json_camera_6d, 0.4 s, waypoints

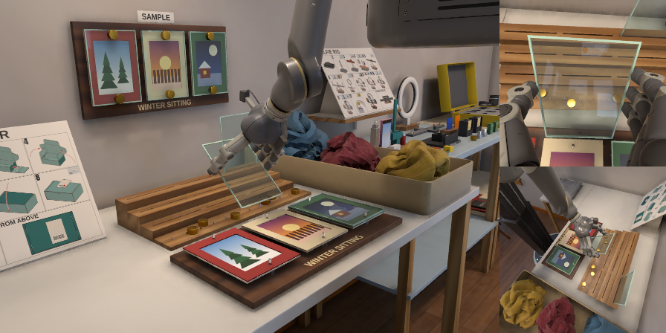R -22 -14 1043, -45 60 66, 72 -20 66, 136, tips 0 -81 176, 30 79 178, 0 78 178, -30 78 178. Camera 401, -3 -97 -25
{"arm": {"position": [-0.022, -0.014, 1.043], "rotation": [-0.530, -0.775, 0.343, 0.721, -0.199, 0.664], "gripper": 0.136, "thumb": [0.000, -0.081, 0.176], "index": [0.030, 0.079, 0.178], "middle": [0.000, 0.078, 0.178], "ring": [-0.030, 0.078, 0.178]}}

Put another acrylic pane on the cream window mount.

{"arm": {"position": [0.042, 0.052, 0.979], "rotation": [-0.673, -0.424, 0.606, 0.724, -0.207, 0.658], "gripper": 0.121, "thumb": [0.000, -0.072, 0.178], "index": [0.030, 0.074, 0.179], "middle": [0.000, 0.074, 0.179], "ring": [-0.030, 0.074, 0.179]}}
